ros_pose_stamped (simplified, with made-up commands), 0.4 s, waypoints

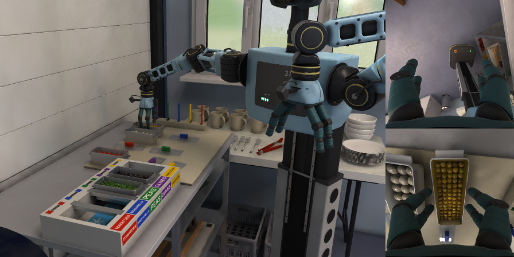R 82 -771 73, 0 0 -100, -82 -57 0, 64, tips 18 -40 131, 19 40 131, -19 40 131, -19 -40 131. L 347 220 338, 0 0 -100, 0 -100 0, 112, tips 19 66 131, 19 -66 131, -19 -66 131, -19 66 131. Base. Camera 1051 656 619, -63 -71 -32, -75 66 1
right_pose: {position: {x: 0.0818, y: -0.7713, z: 0.0733}, orientation: {x: -0.886, y: 0.464, z: 0.000, w: 0.001}}
right_gripper: {position: 0.0640}
right_thumb: {thumb_x: 0.0185, thumb_y: -0.0399, thumb_z: 0.1309}
right_index: {index_x: 0.0186, index_y: 0.0403, index_z: 0.1310}
right_middle: {middle_x: -0.0186, middle_y: 0.0399, middle_z: 0.1310}
right_ring: {ring_x: -0.0186, ring_y: -0.0400, ring_z: 0.1309}
left_pose: {position: {x: 0.3466, y: 0.2198, z: 0.3384}, orientation: {x: -1.000, y: 0.000, z: 0.001, w: 0.000}}
left_gripper: {position: 0.1117}
left_thumb: {thumb_x: 0.0186, thumb_y: 0.0661, thumb_z: 0.1310}
left_index: {index_x: 0.0186, index_y: -0.0661, index_z: 0.1310}
left_middle: {middle_x: -0.0186, middle_y: -0.0661, middle_z: 0.1310}
left_ring: {ring_x: -0.0186, ring_y: 0.0661, ring_z: 0.1310}
base: {forward: 0.0000, left: 0.0000, turn_left: 0.000}

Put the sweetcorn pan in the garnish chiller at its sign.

right_pose: {position: {x: 0.0814, y: -0.7717, z: 0.0653}, orientation: {x: -0.886, y: 0.464, z: 0.000, w: 0.000}}
right_gripper: {position: 0.0646}
right_thumb: {thumb_x: 0.0184, thumb_y: -0.0397, thumb_z: 0.1309}
right_index: {index_x: 0.0186, index_y: 0.0399, index_z: 0.1310}
right_middle: {middle_x: -0.0186, middle_y: 0.0402, middle_z: 0.1310}
right_ring: {ring_x: -0.0186, ring_y: -0.0404, ring_z: 0.1310}
left_pose: {position: {x: 0.3464, y: 0.2196, z: 0.3385}, orientation: {x: -1.000, y: 0.000, z: 0.001, w: -0.001}}
base: {forward: 0.0001, left: 0.0000, turn_left: 0.000}
